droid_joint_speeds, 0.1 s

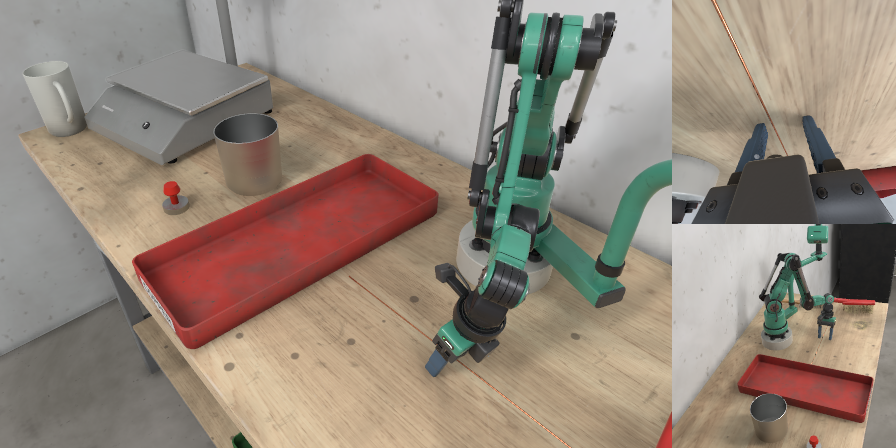R joints -50 29 166 -15 100 -59, 174 138 14, 9 -29 -95, 95 31 0, 41. Camera 433 504 568, -24 -76 -61, -94 33 -4

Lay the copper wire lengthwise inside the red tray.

[0.00, 0.00, 0.00, 0.00, 0.00, 0.00, 0.99]
